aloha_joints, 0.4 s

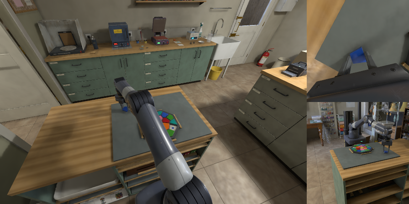R joints -13 71 28 0 81 48, 707 145 896, 0 0 -100, -58 -81 0, 42. Torso joints 499. Base. Camera 23 130 1532, 71 -22 -66, -29 -96 0
[-0.219, 1.233, 0.496, 0.001, 1.407, 0.840, 0.38, 0.499, 0.000, 0.000, 0.000]

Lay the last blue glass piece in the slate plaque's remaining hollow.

[-0.165, 1.025, 0.808, 0.000, 1.303, 0.553, 0.35, 0.499, 0.000, 0.000, 0.000]
